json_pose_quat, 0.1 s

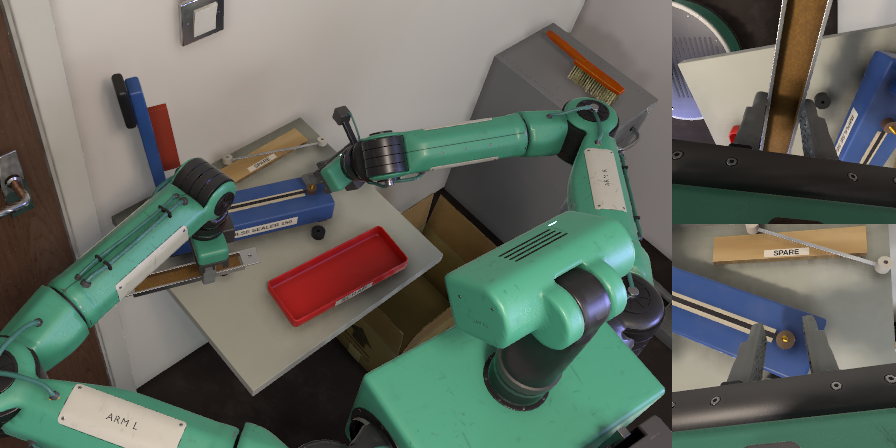R 641 -110 115, 61 20 -76, 31 -95 0, 35. L 520 183 155, 0 1 -100, 98 -19 0, 31. Base. Camera -94 466 1216, 45 -40 -80, -53 -84 12
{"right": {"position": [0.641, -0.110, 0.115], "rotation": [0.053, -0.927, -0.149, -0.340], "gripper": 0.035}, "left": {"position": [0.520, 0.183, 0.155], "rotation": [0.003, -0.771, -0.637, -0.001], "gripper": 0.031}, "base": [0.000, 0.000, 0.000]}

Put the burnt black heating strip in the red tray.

{"right": {"position": [0.642, -0.107, 0.115], "rotation": [0.050, -0.928, -0.144, -0.339]}, "left": {"position": [0.520, 0.183, 0.156], "rotation": [0.003, -0.771, -0.637, -0.002], "gripper": 0.021}}
